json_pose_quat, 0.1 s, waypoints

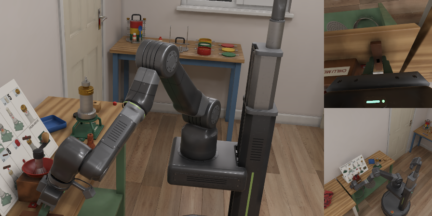R 484 541 23, 42 -1 -91, 1 100 0, 23. Base. Camera 89 1390 737, 8 -92 -39, -99 -11 5
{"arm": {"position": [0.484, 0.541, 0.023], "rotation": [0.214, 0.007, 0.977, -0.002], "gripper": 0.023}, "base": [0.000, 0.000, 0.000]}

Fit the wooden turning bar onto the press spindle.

{"arm": {"position": [0.484, 0.541, 0.057], "rotation": [0.219, 0.003, 0.976, -0.002], "gripper": 0.001}}
